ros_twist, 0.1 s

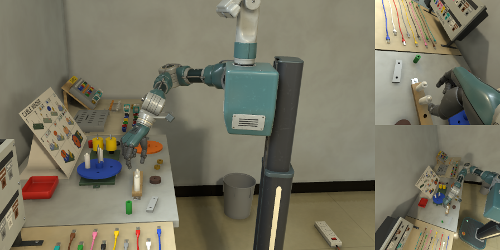R 413 69 923, 0 1 -100, 56 83 0, 27, tips 14 18 125, 15 76 125, 6 44 74, -10 40 66, -21 40 59. Base. Camera 134 1171 1456, 8 -94 -32, -99 -10 3

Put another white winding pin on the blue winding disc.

twist: {linear: {x: 0.001, y: -0.012, z: -0.062}, angular: {x: 0.00, y: 0.00, z: 0.00}}
gripper: {position: 0.022}
thumb: {thumb_x: 0.000, thumb_y: 0.068, thumb_z: 0.000}
index: {index_x: 0.000, index_y: -0.053, index_z: -0.004}
middle: {middle_x: 0.000, middle_y: 0.000, middle_z: 0.000}
ring: {ring_x: 0.000, ring_y: 0.000, ring_z: 0.000}
little: {little_x: 0.000, little_y: 0.000, little_z: 0.000}
cmd_vel: {linear: {x: 0.000, y: 0.000}, angular: {z: 0.00}}
